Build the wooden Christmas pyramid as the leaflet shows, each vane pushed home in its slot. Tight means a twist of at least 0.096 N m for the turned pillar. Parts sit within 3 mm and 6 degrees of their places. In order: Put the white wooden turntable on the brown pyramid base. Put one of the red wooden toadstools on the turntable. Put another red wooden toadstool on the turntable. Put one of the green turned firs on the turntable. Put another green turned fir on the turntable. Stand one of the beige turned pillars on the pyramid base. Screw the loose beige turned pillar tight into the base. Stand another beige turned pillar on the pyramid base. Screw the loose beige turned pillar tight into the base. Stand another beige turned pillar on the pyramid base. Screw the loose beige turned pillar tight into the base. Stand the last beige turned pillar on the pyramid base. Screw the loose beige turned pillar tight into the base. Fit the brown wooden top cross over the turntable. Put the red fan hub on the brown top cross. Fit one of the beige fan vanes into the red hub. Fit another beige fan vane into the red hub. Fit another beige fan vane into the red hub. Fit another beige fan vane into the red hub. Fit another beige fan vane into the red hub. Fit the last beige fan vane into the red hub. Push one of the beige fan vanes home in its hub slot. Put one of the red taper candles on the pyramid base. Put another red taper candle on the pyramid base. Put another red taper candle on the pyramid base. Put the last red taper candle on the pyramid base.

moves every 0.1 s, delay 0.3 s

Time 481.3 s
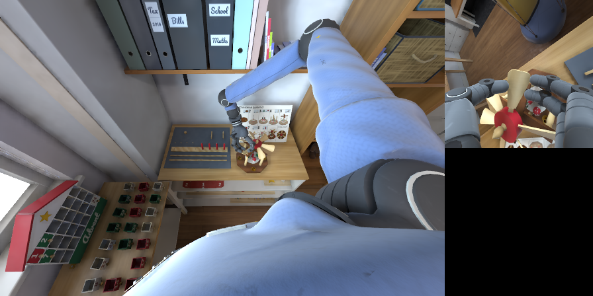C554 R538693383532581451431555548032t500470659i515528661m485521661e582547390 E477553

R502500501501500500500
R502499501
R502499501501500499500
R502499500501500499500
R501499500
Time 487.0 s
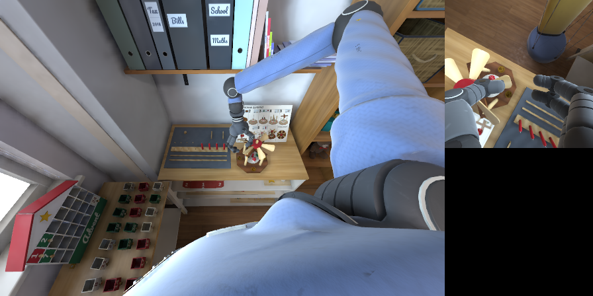C554 R530678377516593467412498453049t500464658i515535660m485534660e602536383 E477553

R499490503507473518500e538503479
R500491508509473517500e534500479
R501493511510473515500e537509478
R503496514512472514500e537518476
R505497516513472513500
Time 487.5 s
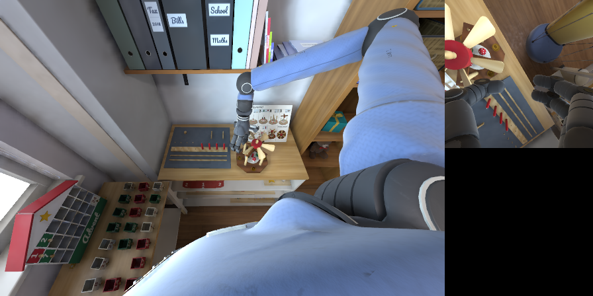C554 R527672376497597477450479416049t500464658i515535660m485534660e622538374 E477553

R507498518514472511500
R507499520514472510500
R509500521514472509500
R511501521515471508500
R512502521515471507500e524506478
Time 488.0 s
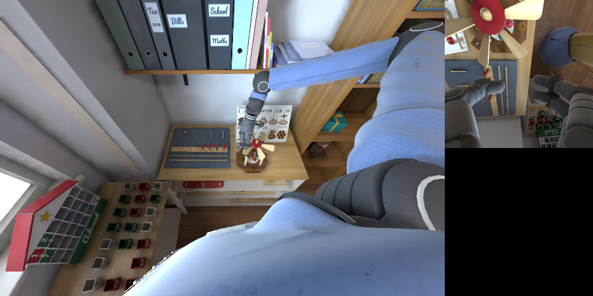C554 R529671386481598493502493400049t500464658i515535660m485534660e639543363 E477553

R513503521515471506500e521504480
R514503520515471505500e520510480
R514503519515471504500e519516480
R515504518514471503500
R516504518514471503500
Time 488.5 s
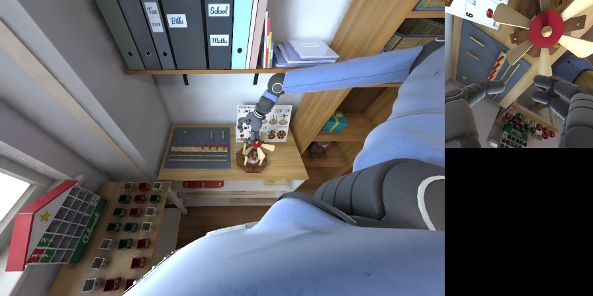C554 R534672398468595504551521417049t500464658i515535660m485534660e651546353 E477553

R516504518514471503500
R516506516513471502500
R516506516513471502500
R517507516513471502500e504502497
R517507516513472503500e502500498
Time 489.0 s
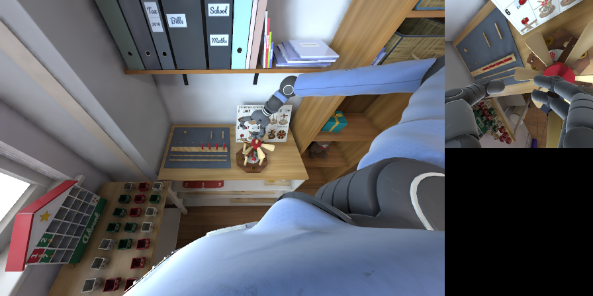C554 R543674409459591509583541462049t500464658i515535660m485534660e659551345 E477553

R516508516512472503500
R516511514510473504500
R514512514507475504500
R511515513503479504500
R505518510498485505500
